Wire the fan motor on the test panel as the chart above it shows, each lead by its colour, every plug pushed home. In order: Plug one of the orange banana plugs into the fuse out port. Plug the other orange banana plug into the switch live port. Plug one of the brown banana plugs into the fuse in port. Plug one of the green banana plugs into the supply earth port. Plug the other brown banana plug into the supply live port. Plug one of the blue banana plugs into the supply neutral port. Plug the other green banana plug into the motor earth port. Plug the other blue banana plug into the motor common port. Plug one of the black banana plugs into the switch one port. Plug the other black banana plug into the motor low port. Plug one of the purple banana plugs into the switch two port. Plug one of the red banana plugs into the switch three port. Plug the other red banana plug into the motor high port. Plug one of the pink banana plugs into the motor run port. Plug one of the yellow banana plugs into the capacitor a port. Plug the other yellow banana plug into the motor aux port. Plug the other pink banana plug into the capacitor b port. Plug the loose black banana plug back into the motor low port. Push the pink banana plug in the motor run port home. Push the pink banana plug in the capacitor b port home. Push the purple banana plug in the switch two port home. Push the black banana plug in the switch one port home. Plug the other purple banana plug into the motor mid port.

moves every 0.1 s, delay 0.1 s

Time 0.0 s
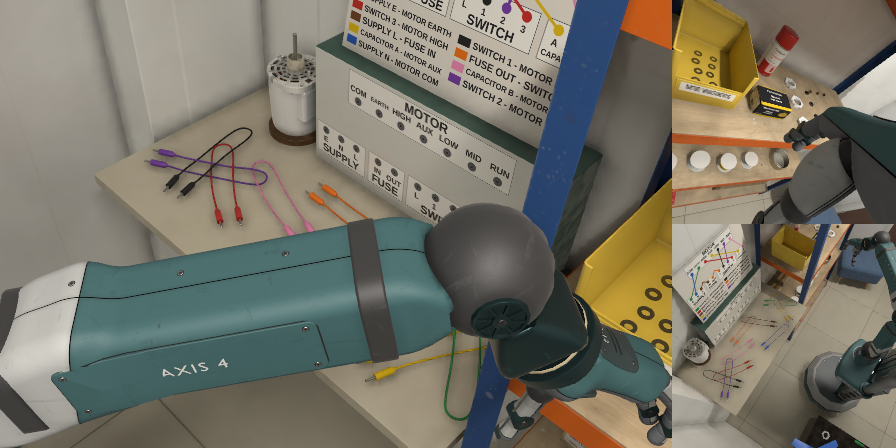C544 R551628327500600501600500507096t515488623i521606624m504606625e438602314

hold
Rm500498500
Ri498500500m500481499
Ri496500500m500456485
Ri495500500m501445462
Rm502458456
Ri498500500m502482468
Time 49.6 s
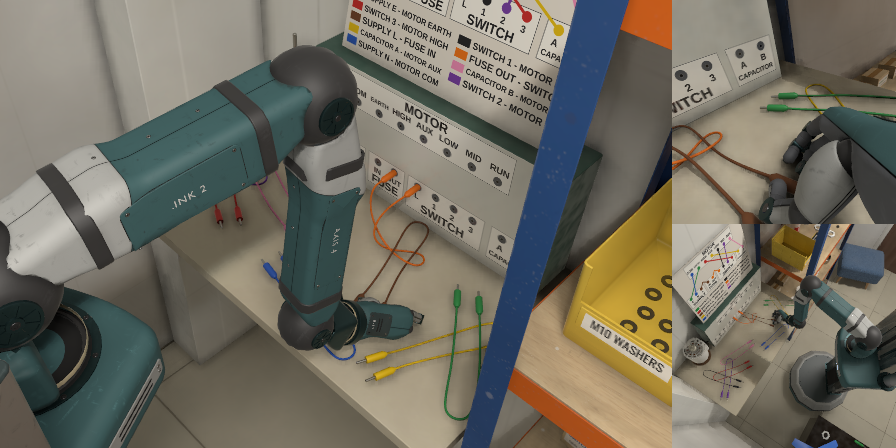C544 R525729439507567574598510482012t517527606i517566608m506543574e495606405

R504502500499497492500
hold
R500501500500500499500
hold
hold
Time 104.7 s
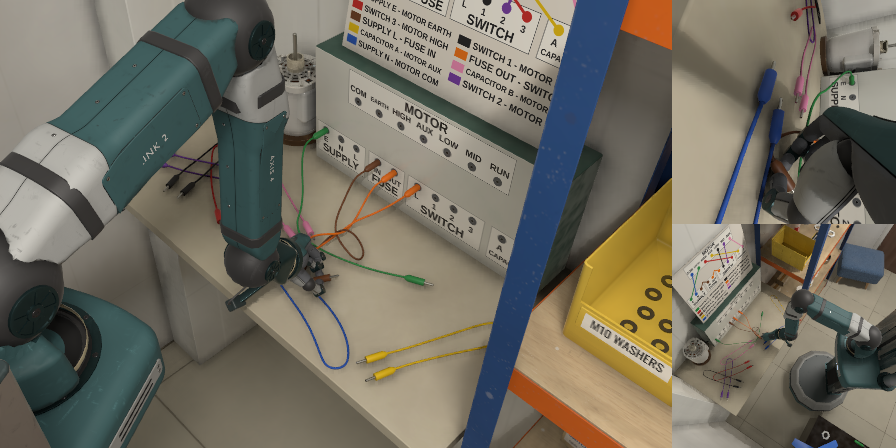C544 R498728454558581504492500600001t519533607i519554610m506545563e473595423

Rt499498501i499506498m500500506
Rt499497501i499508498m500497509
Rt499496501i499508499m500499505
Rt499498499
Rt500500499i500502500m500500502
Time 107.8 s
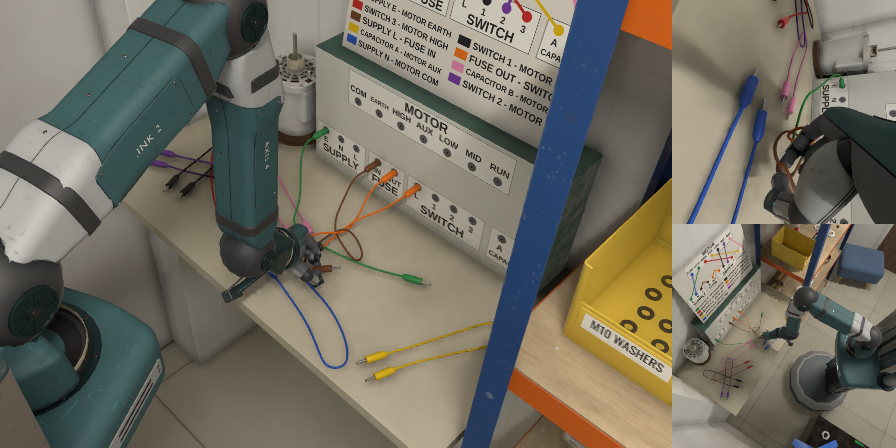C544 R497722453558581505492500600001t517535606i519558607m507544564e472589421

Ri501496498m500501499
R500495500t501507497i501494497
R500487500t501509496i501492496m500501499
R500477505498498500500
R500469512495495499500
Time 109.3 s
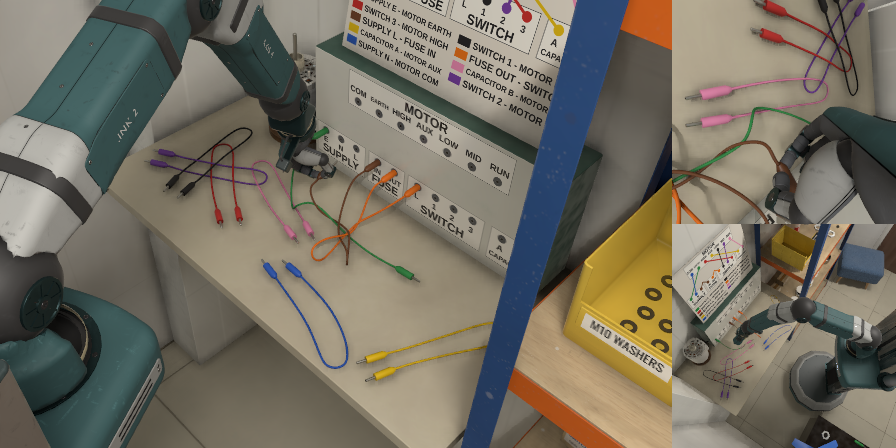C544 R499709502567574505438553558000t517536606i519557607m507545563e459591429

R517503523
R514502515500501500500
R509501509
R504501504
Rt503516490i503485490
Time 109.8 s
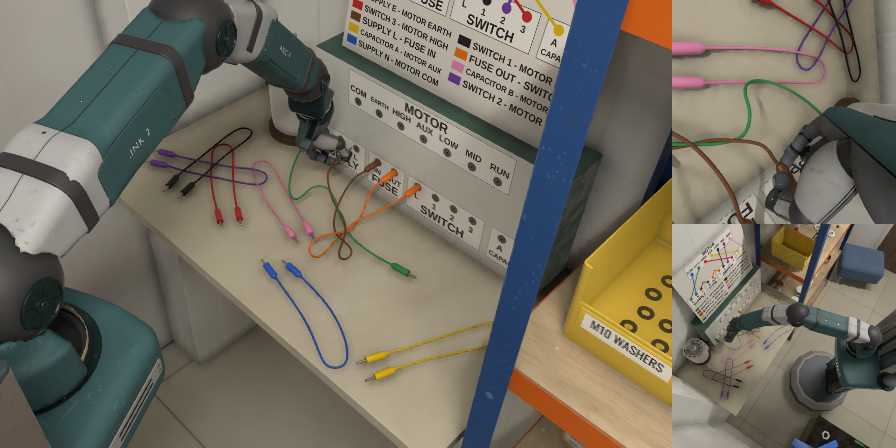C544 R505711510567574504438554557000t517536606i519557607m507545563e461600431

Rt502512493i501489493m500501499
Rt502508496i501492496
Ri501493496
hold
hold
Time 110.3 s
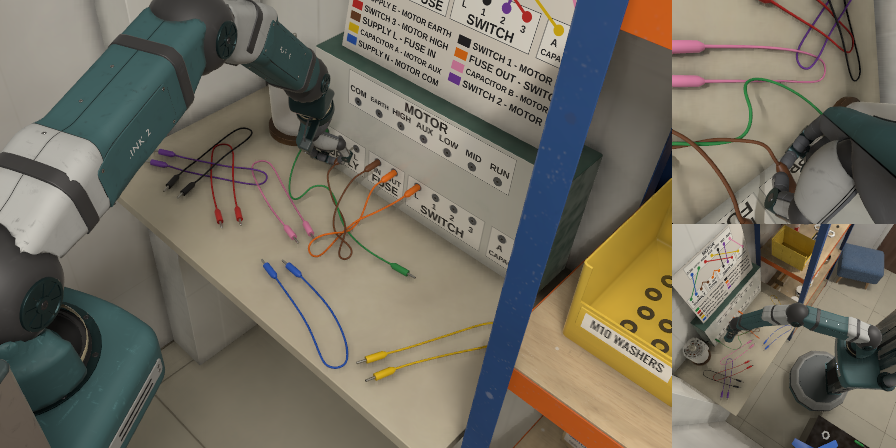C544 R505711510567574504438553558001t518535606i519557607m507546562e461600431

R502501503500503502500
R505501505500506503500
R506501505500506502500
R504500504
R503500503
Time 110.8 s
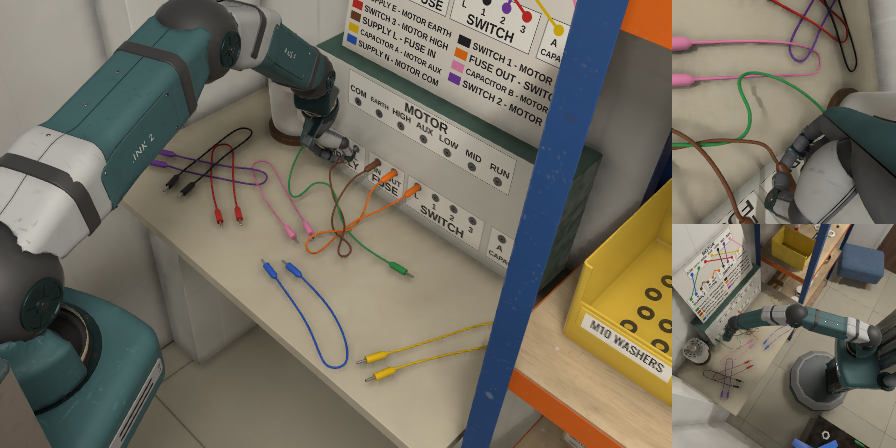C544 R507711511565576499441552561001t518535606i519557607m507546562e462604431

R503499503500500500500
R504499504t501510495i502491495m500499501
R505498505t500512494i502489494
Rt500513493i503487493
R503498504t499515492i503486491
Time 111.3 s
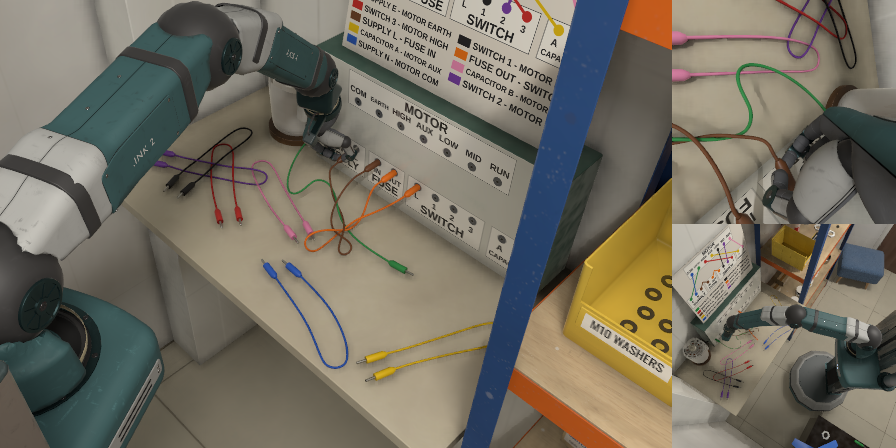C544 R508711512565576499440552561000t520536605i518557607m507545563e463606431

Rt500516491i504484490
Rt500517491i504483489
R502498502
R497498498t499516491
R493498493
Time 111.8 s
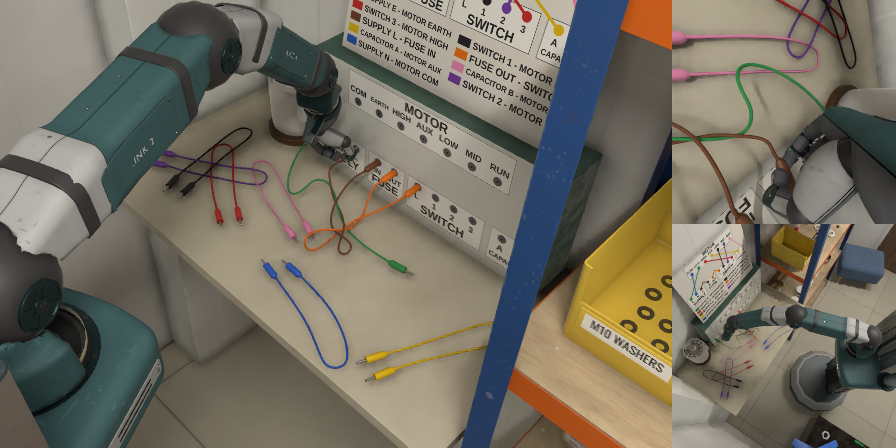C544 R507711512565576500441552562000t519537605i519557607m507545563e462604431

R493500493500499500500
Rt500512494i503486491m500501499
R499500500t500508497i502490494
Rt500506498i502492495
hold
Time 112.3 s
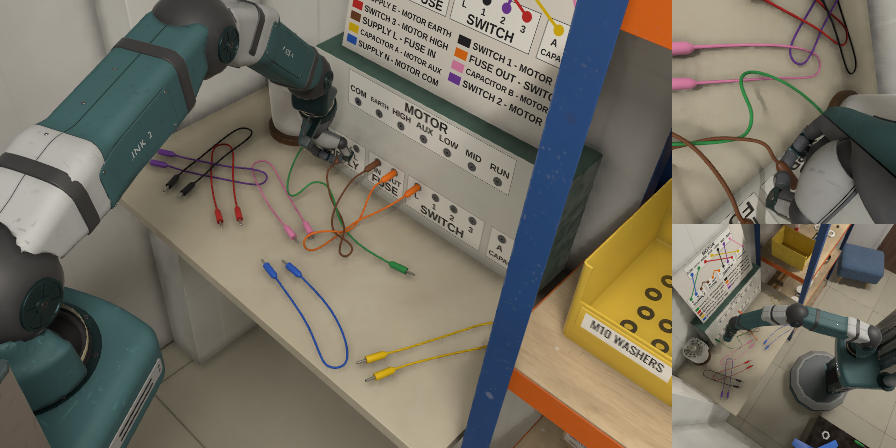C544 R506711510566575500440552561000t517536606i519557607m507546562e462602431

Rt501507497
hold
hold
R501503499499502502500
R503507499497505503500
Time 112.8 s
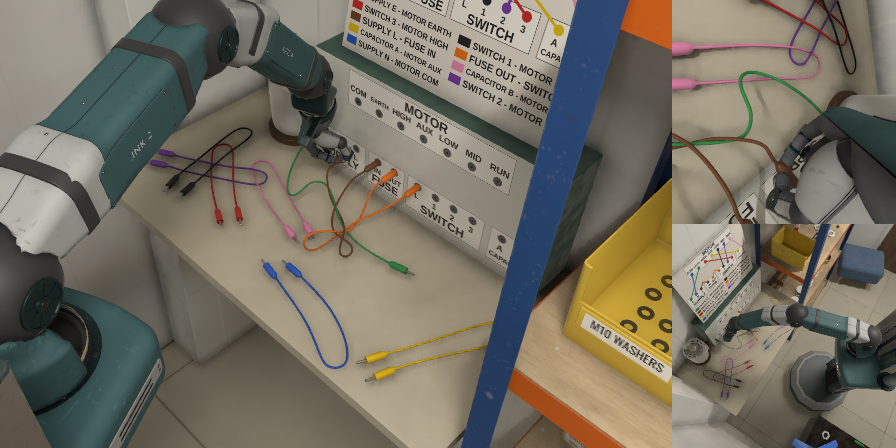C544 R506711510565576499440552561000t517536606i520557607m507546562e462602431

R504507500497504503500
R504503502
R503500503500501500500
R503499503
R502500503
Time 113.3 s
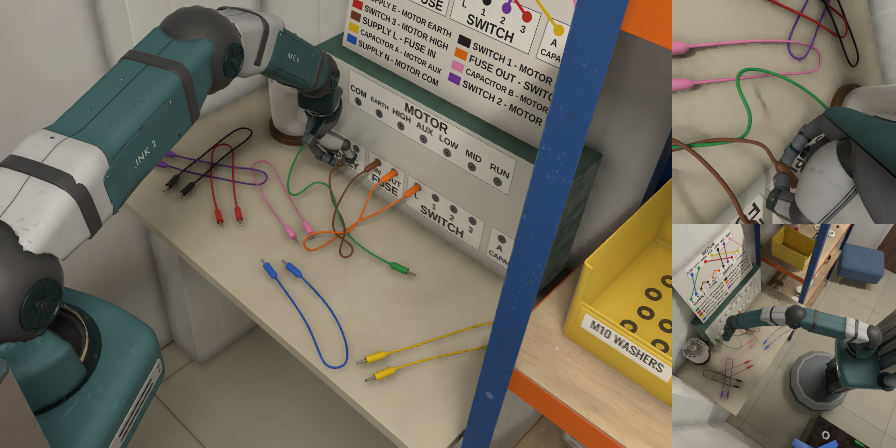C544 R508713511563578494442552562000t517536606i520557607m507546562e463607431

R502500502
R502499502500500500500m500499501
R502497503t502509496i501490494
R501495504t502511494i502488492
R501494504t502513493i502486491
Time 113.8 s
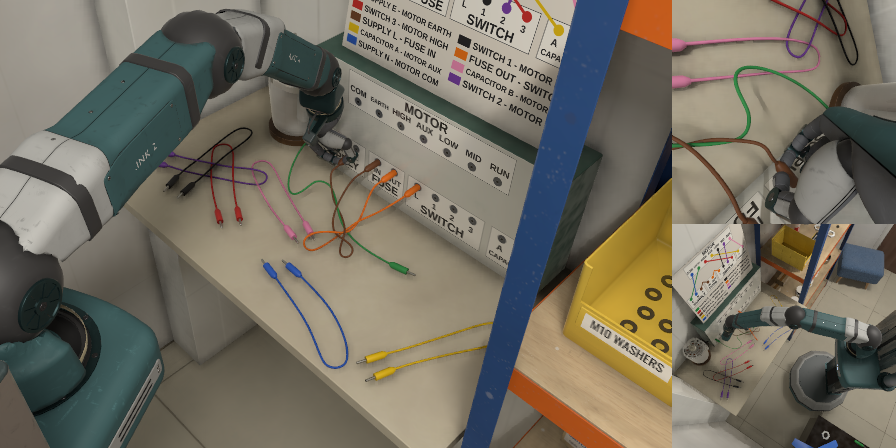C544 R508712512563578494441552562000t517536606i518557607m507545563e463608431

R502495503t502515492i503485490
Rt502516492i504483489
Rt502514493i503485490
Rt502510496i502489493m500501499
R500499501i503488492
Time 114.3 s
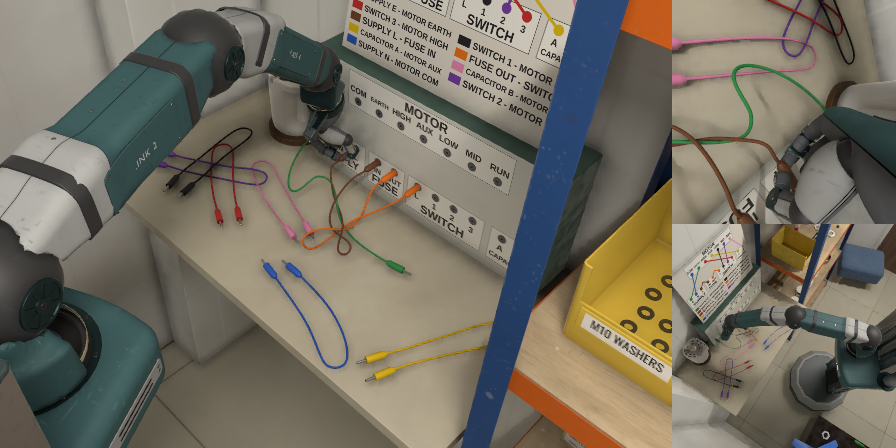C544 R508711512563578494442552562000t517537605i519557608m507545563e463608431

hold
R500500500503498497500t501506498i500492495
R501498501507495495500t501508496i502490493
R501497500508494493500t501510495i502488492
R501498501508494493500t502513494i503487491
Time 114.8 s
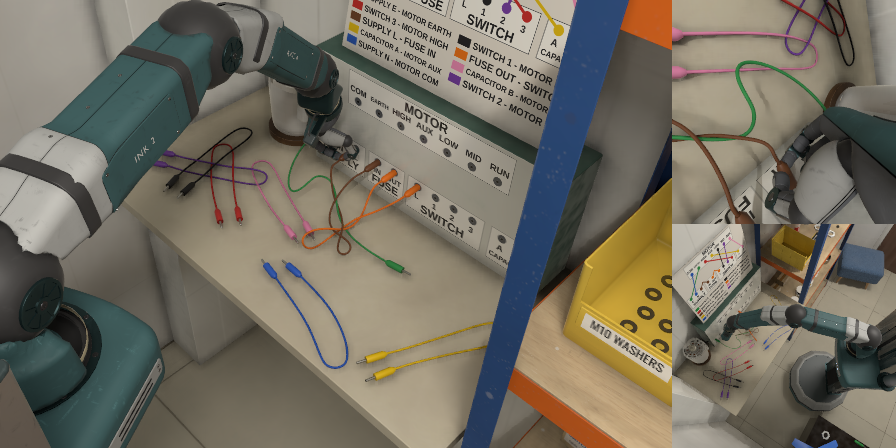C544 R508711513567574503441551563000t517536606i520557608m507546562e462603431

R502499502t502514493i502485489
R502500502t502516492i499485489m500499501
R505498505t503517492i502483488
R506497506
R507497506
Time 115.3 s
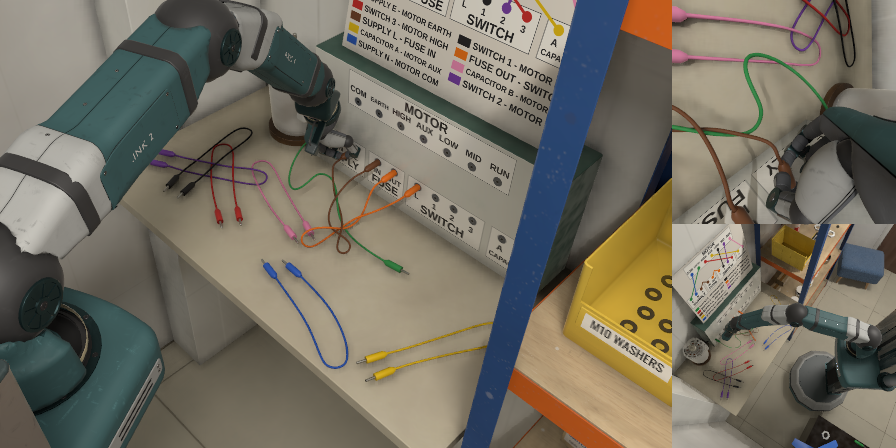C544 R509711514570571508441551563000t517537605i519557608m507545563e463603431

R508496507501501499500
R509496508
R510496509
hold
R507496507t502516491i503484489
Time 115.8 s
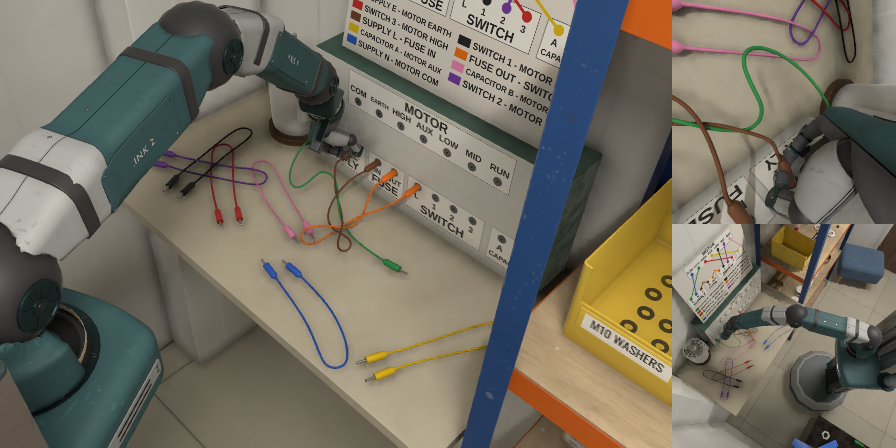C544 R511711515570571508441551563000t518537605i519557608m507545563e463606431

R505496506
R503497503
R501497502501500500500
R499497501
hold
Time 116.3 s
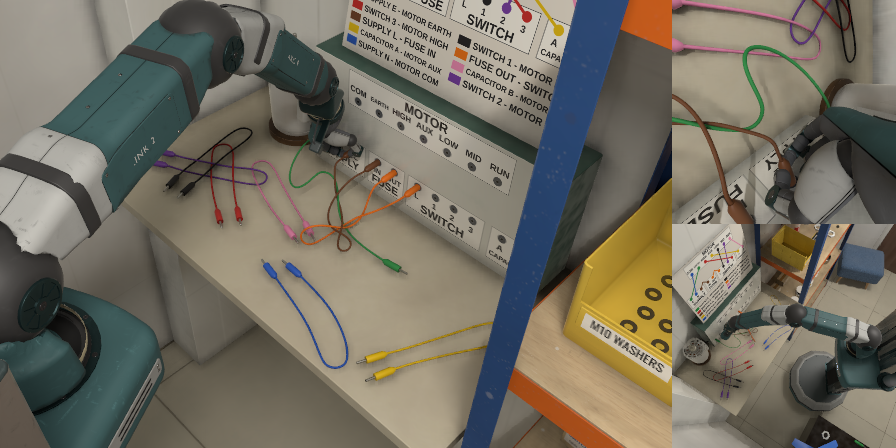C544 R511711515570571508441551563000t518538604i519558608m507545563e463604431

hold
R500500500500500500500
hold
hold
R500499500
R500500500
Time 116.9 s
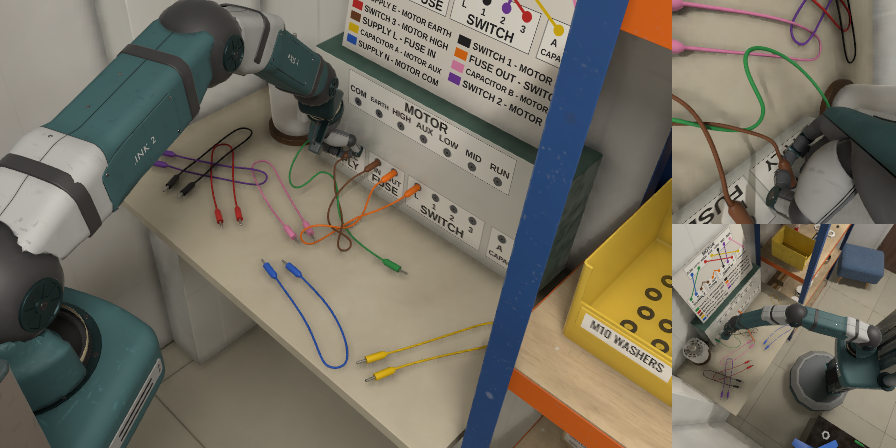C544 R511711515570571508441551563000t517538605i518558608m507545563e463604431

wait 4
Rt502508496i502491495
Rt501500500i500499500
Rt500498500i500502500
Rt499496502i499504500
Rt500496500
Rt500497500i500503500
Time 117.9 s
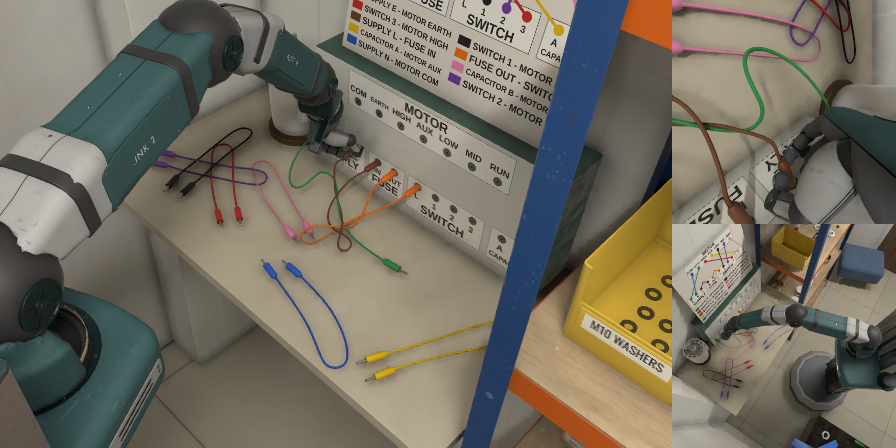C544 R511711515570571508441551563005t517534606i518561608m507545563e463604431

Ri500502500m500499503
Rm500499507
R497496500t500499501m500498507
R490488500500499500500m500500506
R480480496501498500500t500499501m500500505
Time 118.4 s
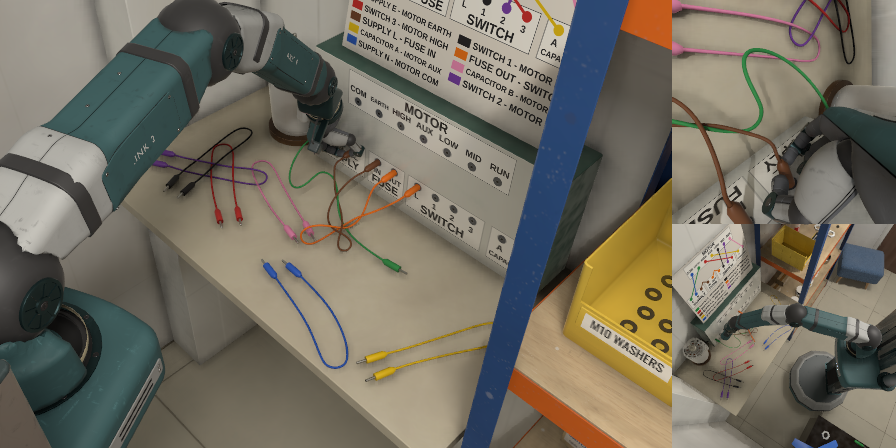C544 R509709515570571509441550563006t517532606i518563608m507543570e462602431

R470477487500497500500
R468480476503505504500
R474488465510521510500
R483495459515535516500
R491499461518540520500
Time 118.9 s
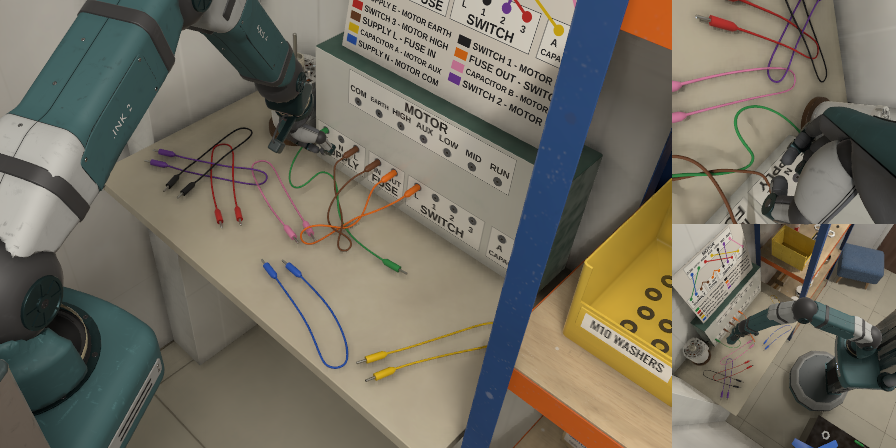C544 R496701501562578503453534581007t517531606i518563608m507543574e457581425

R495500465519541521500
R496501466520541522500
R496501466521541523500
R497501465522540524500
R497502466523539524500
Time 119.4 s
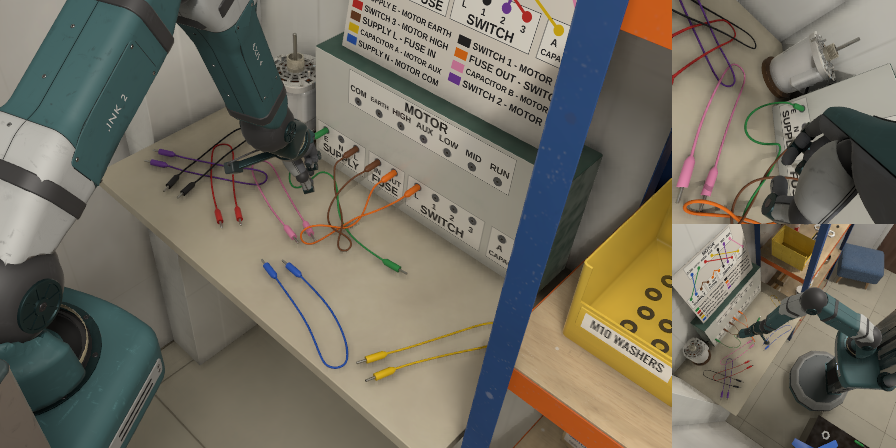C544 R492702481521598505525490596007t517531606i518563608m507543574e460573419

R496502465524537525500
R496503465525536525500
R496503465526535526500
R496508463526533525500
R495516460525530524500
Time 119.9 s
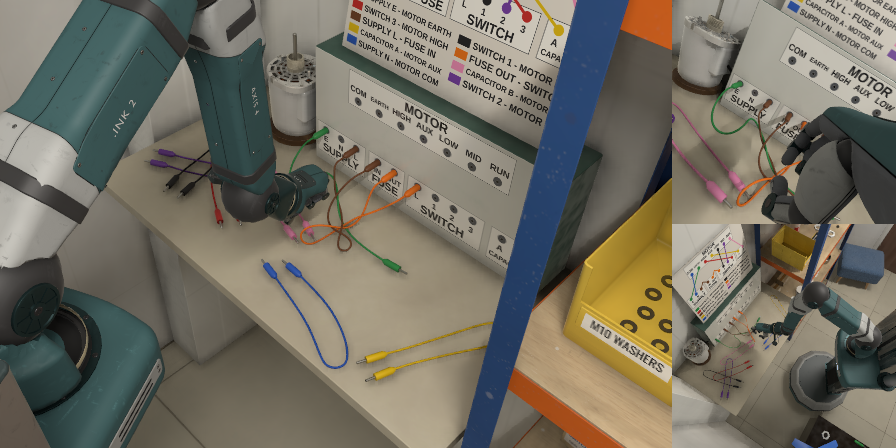C544 R488703466493591541579480558007t517531606i518563608m507543574e466575417

R495525462520524518500
R496531468512514510500
R497531477504507504500
R498525484
R499516489500501500500
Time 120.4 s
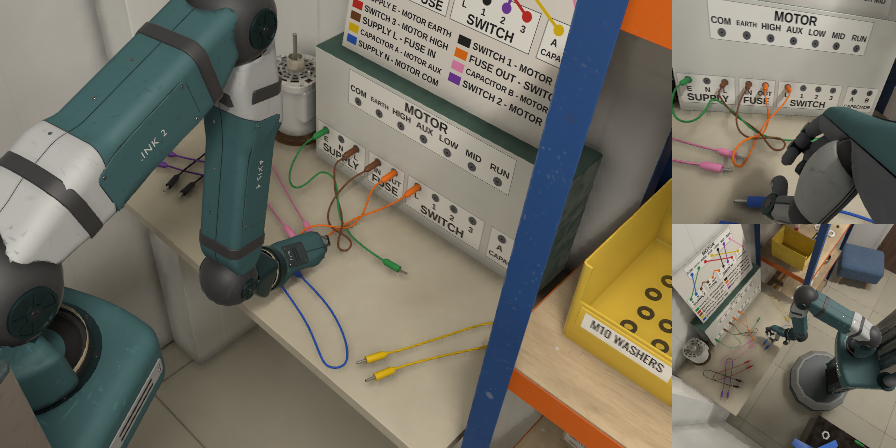C544 R486716452490580559593487534007t517531606i518563608m507543574e475593421

hold
hold
hold
R494502504500498500500t500497500i499502499
R488505508500496500500
R480509513499493499500
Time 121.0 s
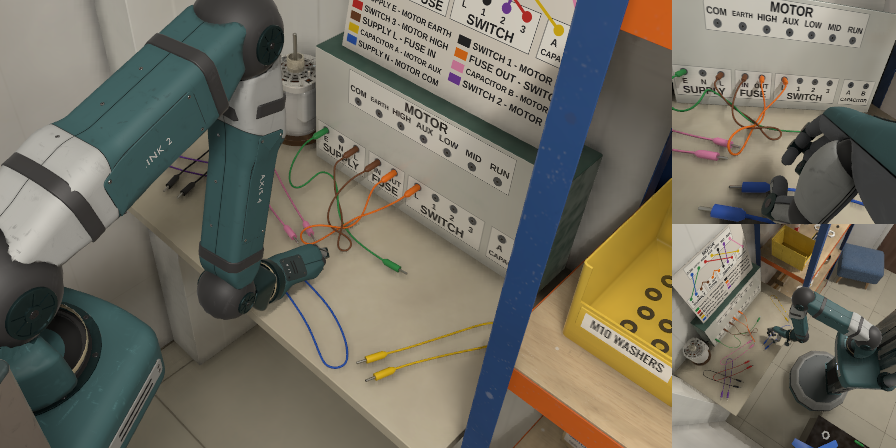C544 R485718452489580559593486535009t517530606i518564608m507543574e474596422

R477513516499492499500i500501500
R481518513500494500500
R488521508500497500500
R494518503500498500500
R497513501
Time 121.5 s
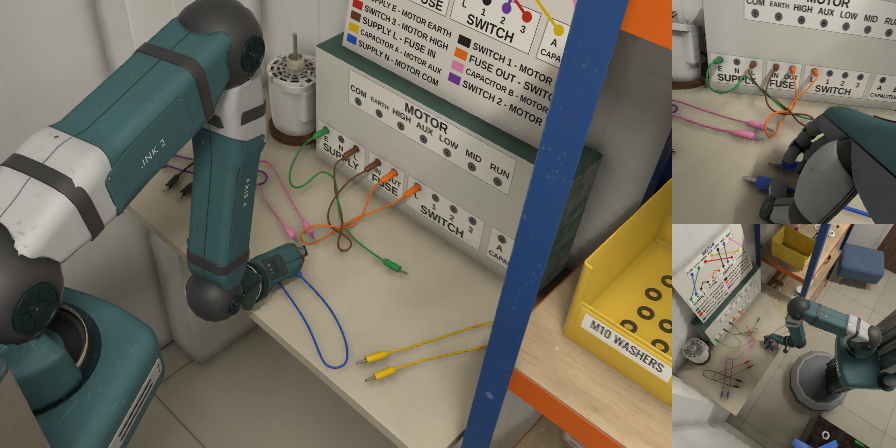C544 R476727457484580557589486544011t517528606i518566607m507543574e469605428

R496507499499501503500
R493504497498502506500
R493504497496503509500
R494506498495504510500
R495507499496503508500i499498501
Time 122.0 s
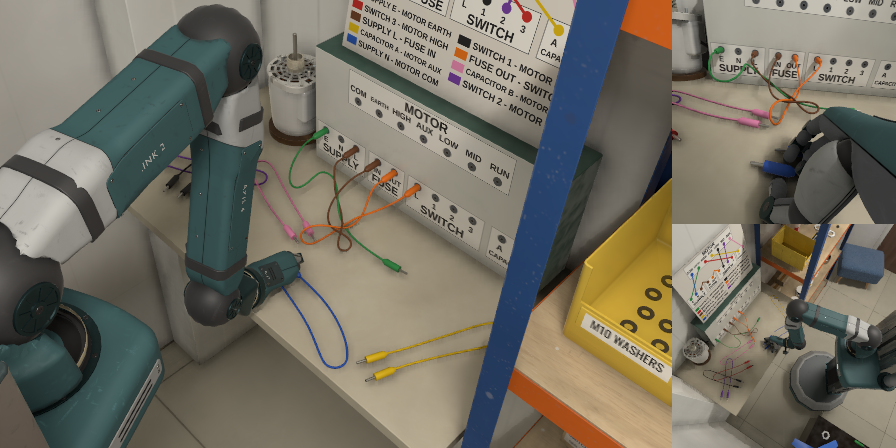C544 R474728456479580556591495541011t517528606i519566607m507543574e468603428

hold
hold
hold
hold
Ri499501501
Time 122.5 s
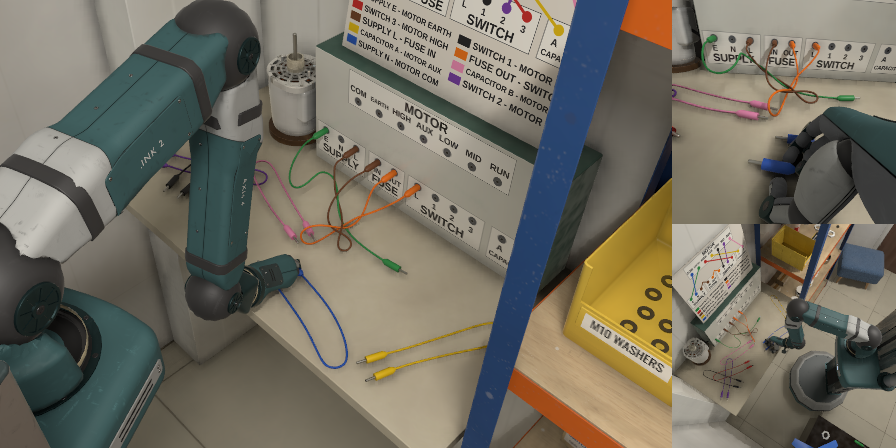C544 R473730456477581554592499540010t518529606i518565607m507543574e468603428

Rt500504501i500496501
hold
Ri501495500
Rt500503500i501495500
Ri500495500
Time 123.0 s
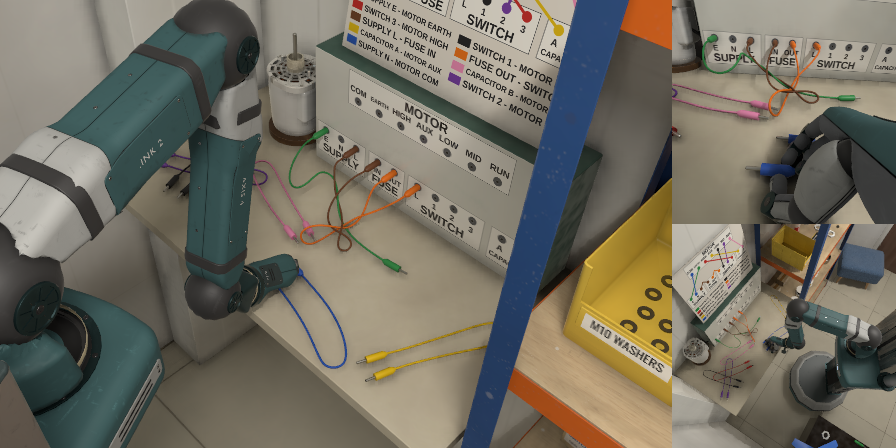C544 R473730456477581554592499540004t518533606i518560608m507543574e468603428

Rt499502500i500498500
Rt499501499i500497499
Rt500505497i501494497m500500498
Rt500509495i502490495m500500497
Rm500500497
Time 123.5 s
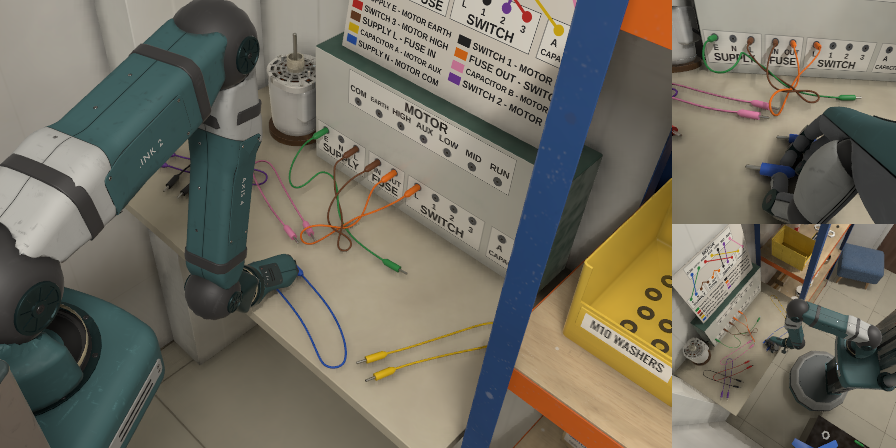C544 R473730456477581554592500540001t519534605i519556607m507543572e468603428

R500501500t500509496m500500497
Rm500500497
R500500500m500500497
R500496500
R500492500m500500497
R500488500t500506497i501494497m500500497
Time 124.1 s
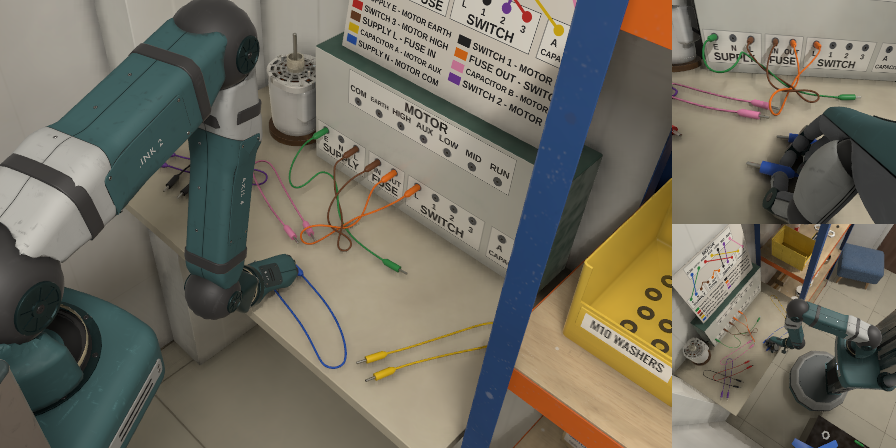C544 R473729456477581554592500540000t519535606i519556607m507543567e468601428

R500487500t499503499i500496499m500500497
R500488500m500501498
R500490501t500503498m500501498
R500494500t500504498i501496498
hold
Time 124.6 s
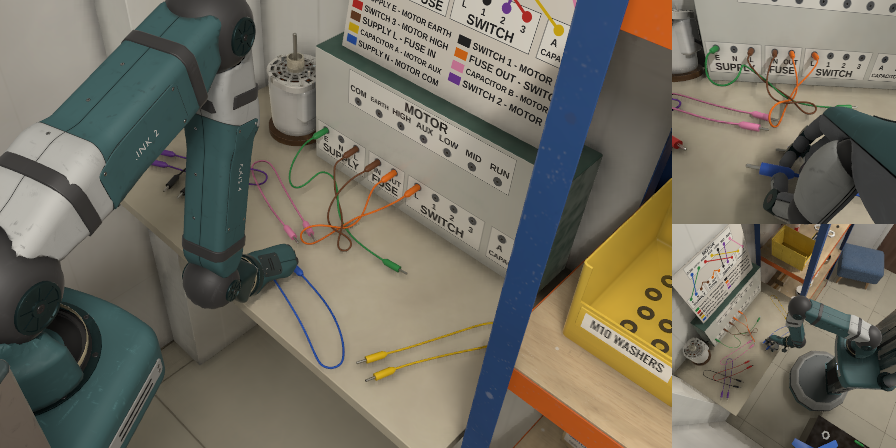C544 R473723456477581554592500540001t518534606i519556608m507544563e467596427

hold
R500499500
R500492500t501506497i501494497m500501500
R500483501t501508496i501492496
R501473505500502504500t501509496
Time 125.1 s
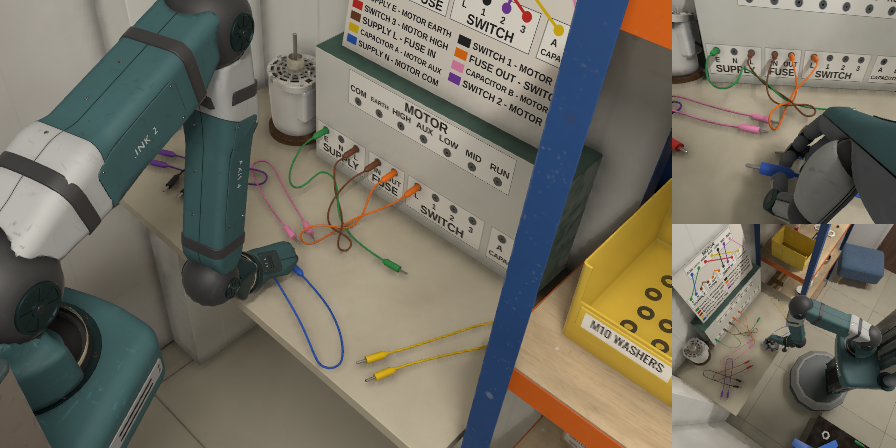C544 R473720456477581554592500540001t518534606i519556607m507545563e466592426

R503468511501506508500i502492496
R506476521502512516500t501511495i502491495
R508487530503517521500t500509496i501492496
R509495534503520524500t500510495i501491495
R510499535502521524500t501512494i502489494
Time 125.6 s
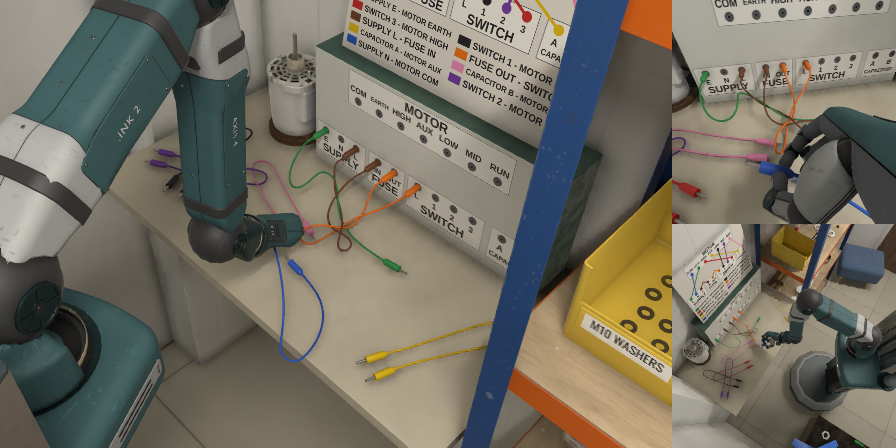C544 R475709468468570563595526519001t518535607i519556608m507545563e462579422

R510500534501521523500t501514492i502487492
R510500534501522522500t502516491i503486491
R510500534501523521500t502518489i502484489
R509501534500523521500t503519488i502483488
R509501534499524520500
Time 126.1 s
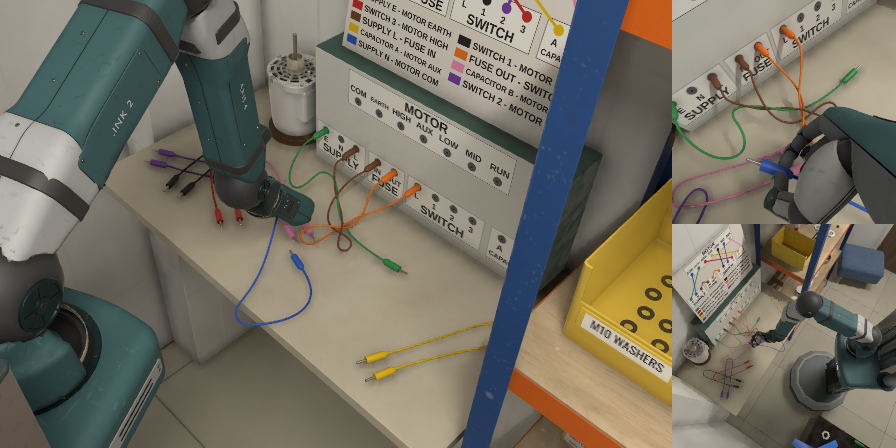C544 R479709485470558576580559487000t518535606i519556608m507545563e459580424

R510500533499524519500
R511499535498525518500
R512500536498525517500
R515502537498524515500
R519503537498521512500
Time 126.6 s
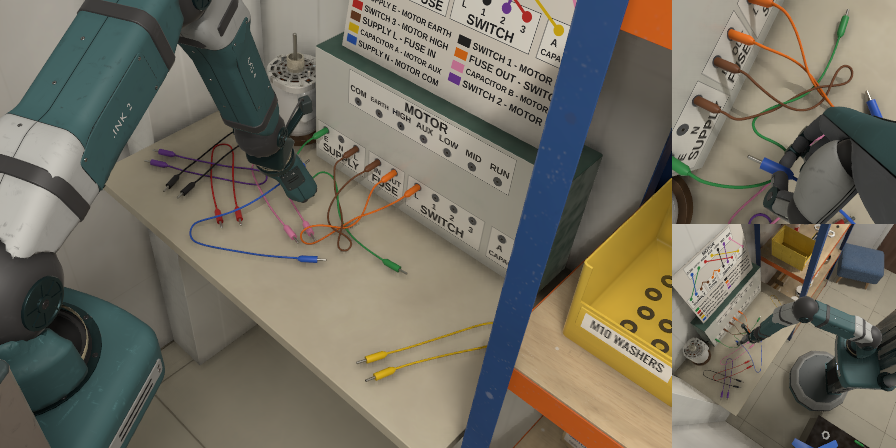C544 R485709504487553584544579457000t519535606i519556608m507545563e457587428

R522503532498514507500
R521503524499506503500
R517503516500502500500
R512502510501501500500
R506501505t501517490i503484490
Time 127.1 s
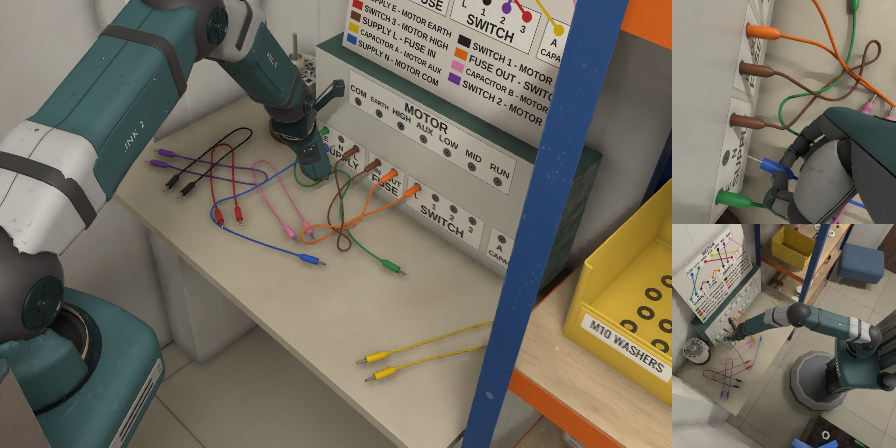C544 R495711518497554584528581449000t519535606i519556608m507545563e460598431

R502500502t501513493i503487493m500500499
Rt500509495i502491495
hold
Ri502491495
R500500500500500500500t500509495
